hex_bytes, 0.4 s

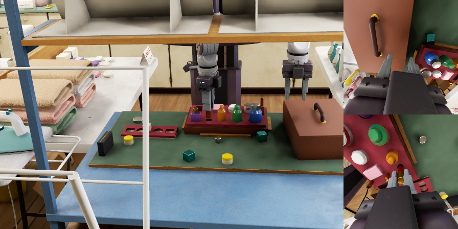R 97 641 1511, 0 100 0, -44 0 -90, 19. L 392 592 1444, 0 100 0, -99 0 17, 45. Base. Camera 750, -2 40 91, 100 6 0

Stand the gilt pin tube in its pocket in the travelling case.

7FF800820800800800E5C80080080080080080085D800800800
